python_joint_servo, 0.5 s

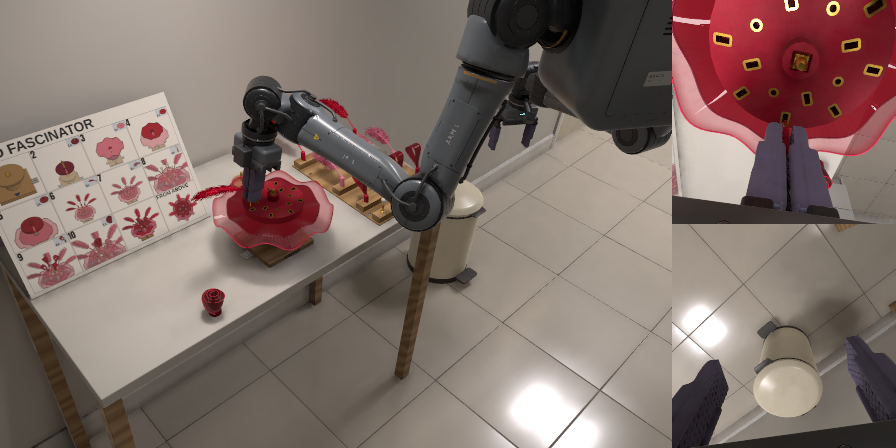R joints 16 -4 -15 74 5 -90 10, 509 -126 822, 0 0 -100, 0 100 0, 94. L joints -13 15 49 108 32 -111 44, 192 643 962, -8 14 -99, -85 -52 -1, 6. Torso joints 539. Base. Camera -804 737 1703, 75 -21 -63, -23 -97 5
right.servo_j([0.271, -0.073, -0.254, 1.283, 0.087, -1.563, 0.177])
right.gripper.move(0.094)
left.servo_j([-0.230, 0.268, 0.853, 1.885, 0.561, -1.932, 0.774])
left.gripper.move(0.006)
torso.move(0.539)
base.move(0.000, 0.000, 0.000)

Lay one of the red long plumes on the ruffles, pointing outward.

left.servo_j([-0.199, 0.236, 0.872, 1.836, 0.563, -1.882, 0.736])
left.gripper.move(0.007)
